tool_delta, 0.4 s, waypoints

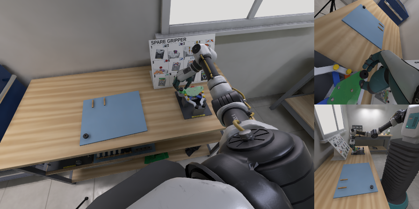R 148 602 567, 0 100 1, -99 0 -16, 30, tips 15 24 124, 24 69 125, 6 69 125, -10 40 66, -21 39 59. Base. Head -31 53. Camera 1493, 0 80 59, 100 0 0

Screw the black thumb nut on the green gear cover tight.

R499503501500501457487t500506500i500493500m501493500r500500499l499500500 B500500500 E500500
